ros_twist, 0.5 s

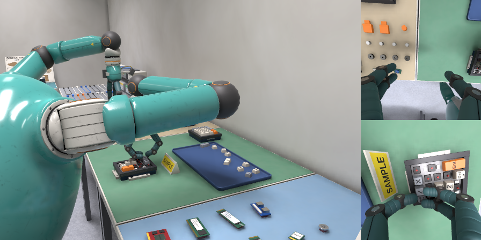R 383 -62 37, -1 -1 -100, -87 49 0, 7, tips 0 -14 130, 12 12 131, -12 8 129. L 473 186 171, 1 0 -100, -41 -91 0, 97, tips 0 58 145, 12 -57 146, -12 -57 147. Base. Camera -238 -799 417, 71 65 -26, 67 -74 -3

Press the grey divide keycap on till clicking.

right_twist: {linear: {x: -0.002, y: 0.000, z: -0.002}, angular: {x: 0.00, y: 0.00, z: 0.02}}
right_gripper: {position: 0.020}
right_thumb: {thumb_x: 0.000, thumb_y: -0.012, thumb_z: 0.000}
right_index: {index_x: 0.000, index_y: 0.020, index_z: 0.004}
right_middle: {middle_x: 0.000, middle_y: 0.019, middle_z: 0.002}
left_twist: {linear: {x: 0.000, y: 0.000, z: 0.000}, angular: {x: 0.00, y: 0.00, z: 0.00}}
left_gripper: {position: 0.098}
left_thumb: {thumb_x: 0.000, thumb_y: 0.000, thumb_z: 0.000}
left_index: {index_x: 0.000, index_y: 0.000, index_z: 0.000}
left_middle: {middle_x: 0.000, middle_y: 0.000, middle_z: 0.000}
cmd_vel: {linear: {x: 0.000, y: 0.000}, angular: {z: 0.000}}
